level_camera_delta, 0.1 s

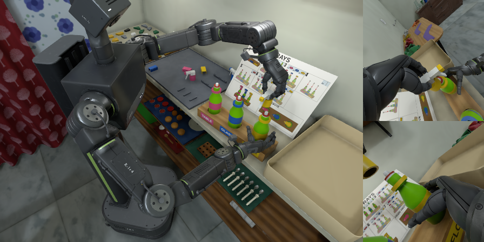R 291 646 570, 39 0 92, 92 0 -39, 81, tips 13 -10 103, 18 89 104, 3 90 105, -11 90 102, -24 88 86. L 290 474 591, -3 100 -2, -65 -1 76, 15, tips 13 -23 104, 20 -51 106, 5 -51 105, -9 -36 47, -18 -35 42. Base. Camera 1569, -3 71 70, 100 4 0

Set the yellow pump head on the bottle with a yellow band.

R500500500500500500500t500500500i500500500r500500500 L502513480500502499485t503477492i498513496m500512495r500500500l500500500 B500500500
